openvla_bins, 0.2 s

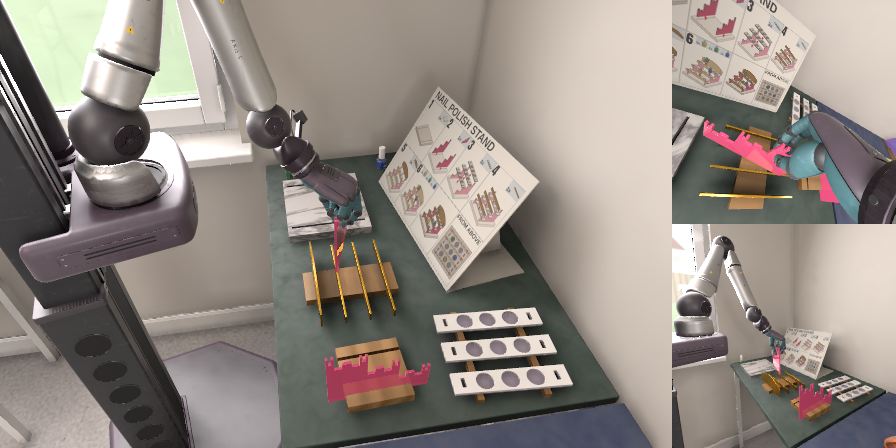R 8 -12 913, 4 75 66, 99 8 -14, 0, tips 15 38 124, 24 53 125, 6 54 125, -10 42 56, -22 42 51. Base. Camera 1544, -3 -75 -67

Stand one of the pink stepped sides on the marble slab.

126 107 151 127 94 96 0 128 128 128 128 128 128 128 128 128 128 128 128 128 128 128 128 128 128
